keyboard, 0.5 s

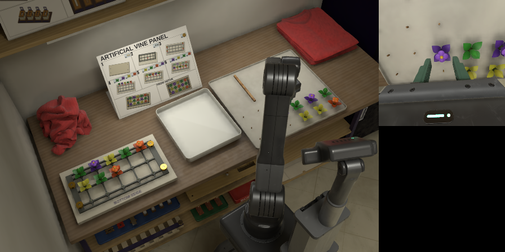R 332 1440 1220, 0 100 0, 89 0 45, 44. Base. Camera 1520, -4 79 61, 100 5 0

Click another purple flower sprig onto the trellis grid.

> a1 f17 w1
